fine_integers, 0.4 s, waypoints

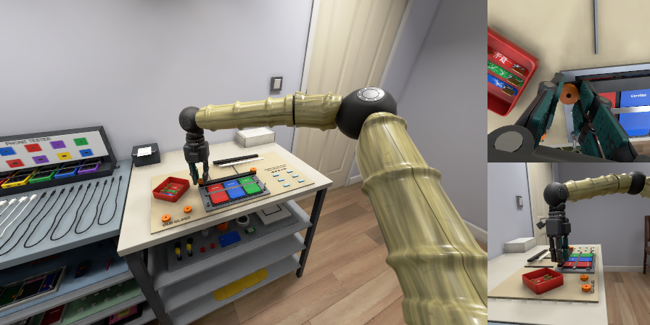R 732 136 72, 0 1 -100, -4 -100 -1, 24. Camera 141 -5 474, 87 -4 -50, -5 -100 0
73234,13608,7171,-31350,587,-20,2377

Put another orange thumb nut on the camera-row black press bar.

73250,13595,7160,-30336,8044,-6,3876
